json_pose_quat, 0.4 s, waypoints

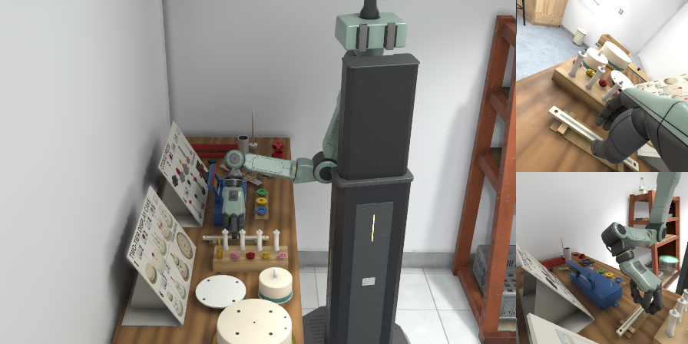R 10 463 53, 0 0 -100, -99 16 0, 28, tips 20 33 148, 30 80 150, 8 81 149, -13 48 79. Base. Camera -1984 664 1388, 87 -12 -48, -14 -99 0
{"arm": {"position": [0.010, 0.463, 0.053], "rotation": [0.002, -0.650, 0.760, 0.001], "gripper": 0.028, "thumb": [0.020, 0.033, 0.148], "index": [0.030, 0.080, 0.150], "middle": [0.008, 0.081, 0.149], "ring": [-0.013, 0.048, 0.079]}, "base": [0.000, 0.000, 0.000]}

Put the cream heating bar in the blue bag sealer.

{"arm": {"position": [0.012, 0.471, 0.031], "rotation": [-0.001, -0.654, 0.756, -0.001], "gripper": 0.023, "thumb": [0.020, 0.036, 0.148], "index": [0.030, 0.076, 0.150], "middle": [0.008, 0.077, 0.149]}}
